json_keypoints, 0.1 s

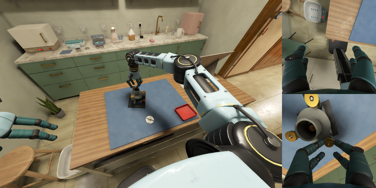R 612 -249 117, 0 0 -100, 77 63 0, 22, tips 19 -18 131, 19 20 131, -19 19 131, -19 -19 131. L 352 213 296, 0 0 -100, 0 -100 0, 112, tips 19 66 131, 19 -66 131, -19 -66 131, -19 66 131. Base. Head -28 47. Camera 125 -38 585, 60 -33 -73, -47 -88 0
{"right": {"points": [611.6, -249.6, 236.9, 595.4, -262.5, 116.9, 627.9, -236.0, 117.0], "thumb": [18.6, -18.4, 131.2], "index": [18.6, 19.7, 131.1], "middle": [-18.6, 19.0, 130.9], "ring": [-18.6, -19.1, 131.0]}, "left": {"points": [352.6, 213.4, 415.5, 352.4, 147.5, 295.6, 352.3, 279.2, 295.5], "thumb": [18.6, 66.1, 131.0], "index": [18.6, -66.1, 131.1], "middle": [-18.6, -66.1, 131.1], "ring": [-18.6, 66.1, 131.0]}, "base": [0.0, 0.0, 0.000], "head": [-0.494, 0.812]}

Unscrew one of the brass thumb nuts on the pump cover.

{"right": {"points": [611.8, -249.8, 236.8, 602.0, -257.7, 116.8, 621.5, -241.1, 116.8], "thumb": [18.6, -14.9, 131.2], "index": [18.6, 17.1, 131.0], "middle": [-18.6, 15.0, 131.0], "ring": [-18.6, -15.1, 131.0]}, "left": {"points": [352.6, 213.3, 415.6, 352.3, 147.4, 295.6, 352.2, 279.1, 295.6]}, "base": [0.0, -0.1, 0.000], "head": [-0.491, 0.812]}
